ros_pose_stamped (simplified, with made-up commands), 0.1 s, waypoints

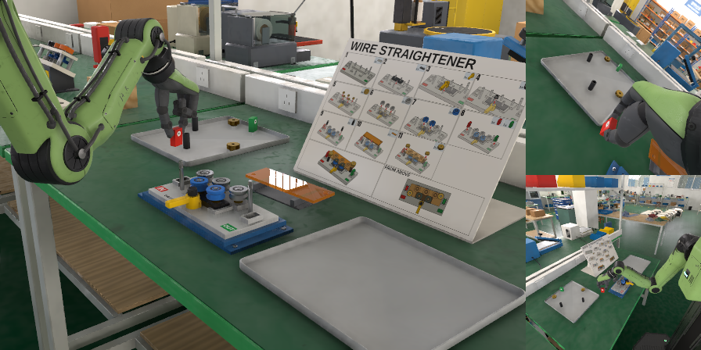R 534 -197 93, 0 2 -100, 98 -18 0, 9, tips 15 30 124, 15 64 125, 7 44 63, -10 42 56. Base. Camera -449 -796 423, 86 36 -35, 38 -92 1
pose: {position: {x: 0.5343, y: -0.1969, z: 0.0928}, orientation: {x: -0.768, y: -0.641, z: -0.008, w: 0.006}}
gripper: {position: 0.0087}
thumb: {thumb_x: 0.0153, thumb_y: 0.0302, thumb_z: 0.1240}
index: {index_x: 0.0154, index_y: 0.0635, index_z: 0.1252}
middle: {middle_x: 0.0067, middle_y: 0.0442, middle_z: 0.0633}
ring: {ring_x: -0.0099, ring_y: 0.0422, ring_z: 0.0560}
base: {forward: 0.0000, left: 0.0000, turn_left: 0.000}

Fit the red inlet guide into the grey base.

pose: {position: {x: 0.4592, y: -0.2526, z: 0.1066}, orientation: {x: -0.834, y: -0.552, z: -0.002, w: -0.001}}
gripper: {position: 0.0000}
thumb: {thumb_x: 0.0172, thumb_y: 0.0487, thumb_z: 0.1181}
index: {index_x: 0.0182, index_y: 0.0456, index_z: 0.1192}
middle: {middle_x: 0.0066, middle_y: 0.0443, middle_z: 0.0632}
ring: {ring_x: -0.0099, ring_y: 0.0423, ring_z: 0.0560}
